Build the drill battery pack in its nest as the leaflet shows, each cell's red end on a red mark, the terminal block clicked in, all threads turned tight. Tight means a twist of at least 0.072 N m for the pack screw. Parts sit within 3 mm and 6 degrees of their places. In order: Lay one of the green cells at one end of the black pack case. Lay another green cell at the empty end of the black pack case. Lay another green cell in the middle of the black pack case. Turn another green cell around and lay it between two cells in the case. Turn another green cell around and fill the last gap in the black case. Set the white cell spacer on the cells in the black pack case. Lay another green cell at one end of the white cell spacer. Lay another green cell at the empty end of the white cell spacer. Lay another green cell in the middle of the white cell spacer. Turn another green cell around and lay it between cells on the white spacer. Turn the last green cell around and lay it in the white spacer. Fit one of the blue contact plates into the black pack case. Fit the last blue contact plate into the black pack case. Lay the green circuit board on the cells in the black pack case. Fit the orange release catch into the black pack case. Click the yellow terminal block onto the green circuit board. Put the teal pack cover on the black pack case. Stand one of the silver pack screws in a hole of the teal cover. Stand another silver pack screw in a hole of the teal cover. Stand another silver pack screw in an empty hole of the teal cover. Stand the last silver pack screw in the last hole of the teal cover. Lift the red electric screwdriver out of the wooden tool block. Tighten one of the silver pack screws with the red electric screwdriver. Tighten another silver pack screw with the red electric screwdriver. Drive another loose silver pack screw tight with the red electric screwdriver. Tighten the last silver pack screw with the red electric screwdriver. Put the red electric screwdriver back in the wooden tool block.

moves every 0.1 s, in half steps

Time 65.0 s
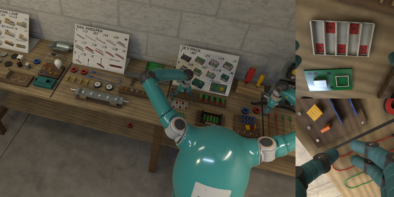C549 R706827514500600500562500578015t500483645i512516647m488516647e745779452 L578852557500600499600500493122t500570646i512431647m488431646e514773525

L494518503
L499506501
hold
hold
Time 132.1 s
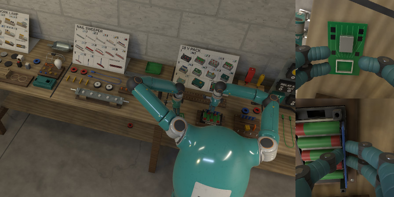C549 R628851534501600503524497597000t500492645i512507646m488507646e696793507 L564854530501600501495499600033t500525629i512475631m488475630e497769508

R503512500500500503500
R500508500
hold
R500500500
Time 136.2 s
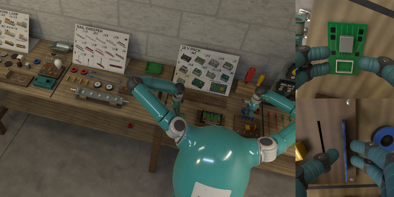C549 R690854530500600500525500597015t500484645i512515647m488515647e738792473 L564854530501600501495500600033t500525629i512475631m488475630e497769508

R499520501
R500510500
hold
R500500500
Rt500504500i500496500m500495500
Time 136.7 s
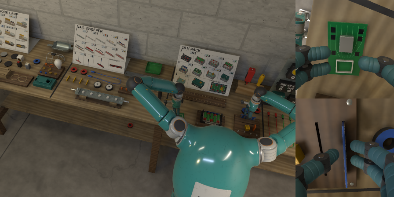C549 R690856530500600500525500597015t500484645i512515647m488515647e738793473 L564854530501600501495499600033t500525629i512475631m488475630e497769508

Rt500505500i500495500m500494500
Ri500495500
Rt500505500i500495500m500494500
Rt500505500i500495500m500494500
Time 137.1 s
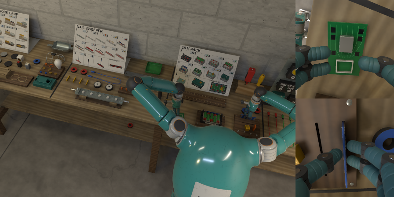C549 R690856530500600500525500597004t500489645i512510647m488510647e738793473 L564854530501600501495499600033t500525629i512475631m488475630e497769508

Rt500505500i500495500m500494500
Rt500501500i500499500m500498499
Rt500503498i500498499m500496498
Rt500507496i500496497m500494496
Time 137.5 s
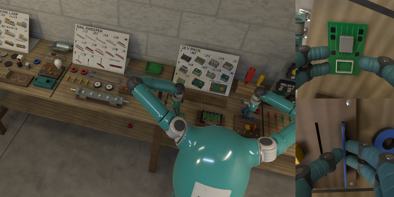C549 R690856530500600500525500597001t500490646i512508647m488508648e738793473 L564854530501600501495499600033t500525629i512475631m488475630e497769508

Rt500509496i500494497m500493497
Rm500493497
R500498500
R500484500m500492497
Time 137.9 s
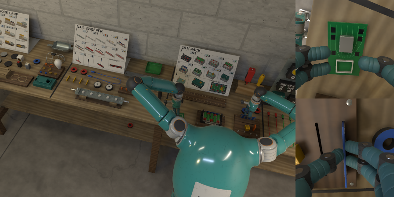C549 R690856530500600500525500597000t500491645i512507646m488507647e738793473 L564854530501600501495499600033t500525629i512475631m488475630e497769508

R497468500
R486454498
R471450493500500497500
R449460488
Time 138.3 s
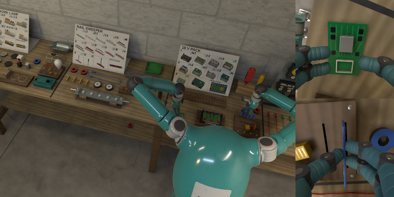C549 R687847529501600500525500597000t500491645i512508646m488507647e737790474 L564854530501600501495499600033t500525629i512475631m488475630e497769508

R424474485500500494500
R400484481500500494500
R384488478500500494500e438488571
R374490474501500493500
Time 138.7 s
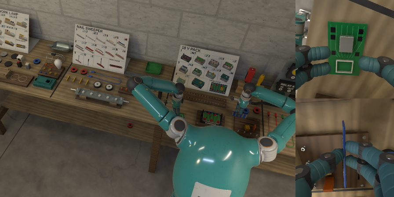C549 R666843525505600500525499597000t500491645i512508646m488507647e727788486 L564854530501600501495500600033t500525629i512475631m488475630e497769508

R370490473501500493500
R372490474500500494500
R373490476500500494500
R383494477500500494500
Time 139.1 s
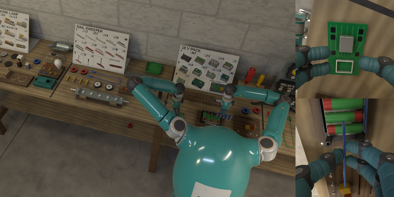C549 R639841520511599501525497597000t500491645i512508646m488507647e705786502 L564854530501600501495500600033t500525629i512475631m488475630e497769508

R400498479500500494500
R434506486
R464512492501500499500
R489508498
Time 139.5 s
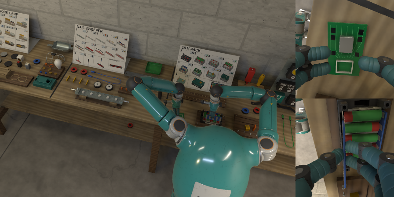C549 R623842516514599501524495597000t500491645i512508646m488507647e689785508 L564854530501600501495499600033t500525629i512475631m488475630e497769508

R497502500
hold
hold
R500512500499496501500
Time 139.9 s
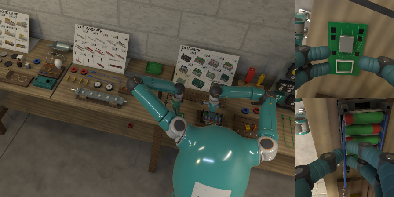C549 R623842517514599501524495597000t500491645i512508646m488507647e688785509 L564854530501600501495499600033t500525629i512475631m488475630e497769508

R499522499496494502500
R499524499497496500500e499508501
R500518500
R500512500
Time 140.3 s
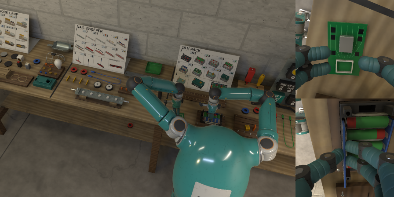C549 R623847516514599500522497598000t500491645i512508646m488507647e689787509 L564854530501600501495499600033t500525629i512475631m488475630e497769508

R500508500
R501504501
R502502504
R503500506
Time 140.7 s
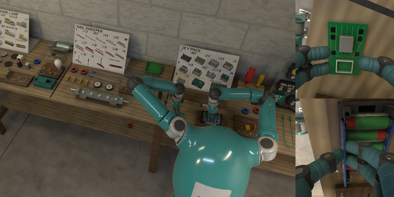C549 R623848517513599500522497598000t500492645i512508646m488507647e689788509 L564854530501600501495499600033t500525629i512475631m488475630e497769508

R503498506
R504496504
R504496501
hold
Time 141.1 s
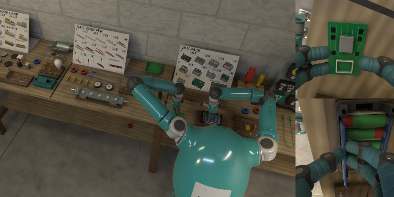C549 R624847518514599500522497598000t500492645i512508646m488507647e689788509 L564854530501600501495499600033t500525629i512475631m488475630e497769508

R501500499
R500504500
R499508499
R498508496
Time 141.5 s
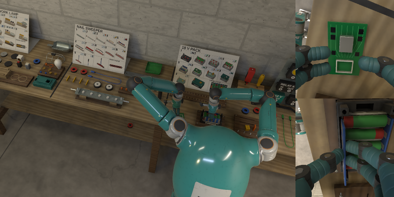C549 R623848517513599500522497598000t500492645i512507646m488507647e689788509 L564854530501600501495499600033t500525629i512475631m488475630e497769508

R498506496
R493506499500500503500
R489506500500500506500
R496508499502500510500
